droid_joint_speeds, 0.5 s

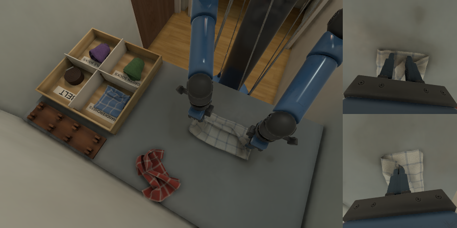R joints -25 2 80 7 -78 -67, 406 -38 75, 0 13 -99, -100 0 0, 2. L joints -6 -5 77 -1 -73 -84, 380 187 24, 0 1 -100, 100 0 0, 30. Torso joints 838. Base. Camera 664 9 731, -30 -22 -93, -50 86 -4

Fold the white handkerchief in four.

[0.00, 0.00, -0.01, 0.00, 0.00, 0.00, 1.00, 0.02, -0.22, 0.21, 0.01, 0.01, -0.02, 0.69, 0.000, 0.000, 0.000, 0.000]
